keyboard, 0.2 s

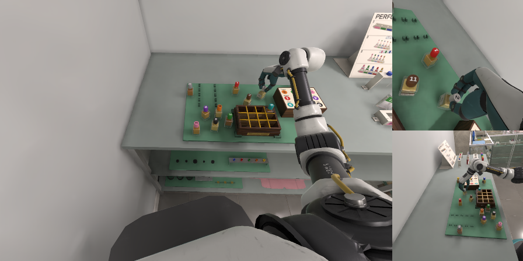R 322 504 595, 0 100 0, -40 0 92, 11, tips 15 34 124, 24 61 126, 7 60 126, -10 40 63, -21 39 57. Base. Camera 579, 1 82 57, 100 -1 0

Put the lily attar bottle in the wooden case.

> r6 x11 ring 0 0 -3 little 0 1 -1
